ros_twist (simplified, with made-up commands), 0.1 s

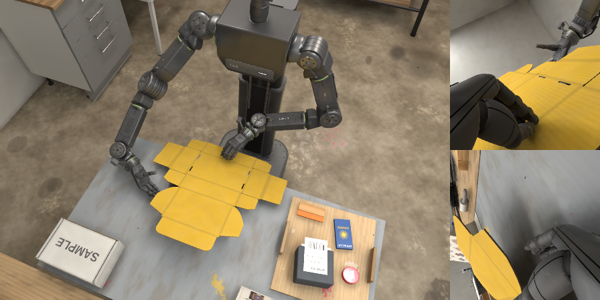R 616 -195 943, 3 96 28, 57 21 -79, 81, tips 13 -11 103, 17 86 105, 3 89 105, -11 90 102, -24 88 86. L 351 -20 859, 57 -37 -73, -72 20 -66, 0, tips 11 -37 102, 19 -42 106, 3 -42 105, -10 -42 102, -24 -44 92. Base. Camera 1042 275 2109, -49 -20 -85, -37 93 -1

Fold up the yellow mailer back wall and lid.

right_twist: {linear: {x: -0.006, y: 0.126, z: 0.029}, angular: {x: 0.00, y: 0.00, z: 0.00}}
right_gripper: {position: 0.081}
right_thumb: {thumb_x: 0.000, thumb_y: 0.000, thumb_z: 0.000}
right_index: {index_x: 0.000, index_y: 0.000, index_z: 0.000}
right_middle: {middle_x: 0.000, middle_y: 0.000, middle_z: 0.000}
right_ring: {ring_x: 0.000, ring_y: 0.000, ring_z: 0.000}
right_little: {little_x: 0.000, little_y: 0.000, little_z: 0.000}
left_twist: {linear: {x: 0.000, y: 0.000, z: 0.000}, angular: {x: 0.00, y: 0.00, z: 0.00}}
left_gripper: {position: 0.000}
left_thumb: {thumb_x: 0.000, thumb_y: 0.000, thumb_z: 0.000}
left_index: {index_x: 0.000, index_y: 0.000, index_z: 0.000}
left_middle: {middle_x: 0.000, middle_y: 0.000, middle_z: 0.000}
left_ring: {ring_x: 0.000, ring_y: 0.000, ring_z: 0.000}
left_little: {little_x: 0.000, little_y: 0.000, little_z: 0.000}
cmd_vel: {linear: {x: 0.000, y: 0.000}, angular: {z: 0.00}}
